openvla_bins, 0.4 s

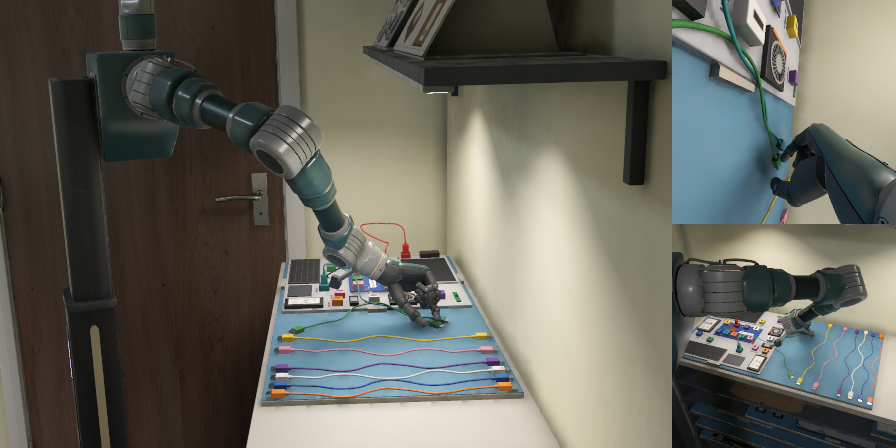R 185 188 1639, 50 79 -36, 74 -18 65, 14, tips 15 27 124, 15 67 125, 6 44 75, -10 40 66, -21 39 59. Camera 593, -3 -97 -23

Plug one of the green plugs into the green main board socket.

126 117 125 128 128 128 34 128 128 128 128 128 128 128 128 128 128 128 128 128 128 128
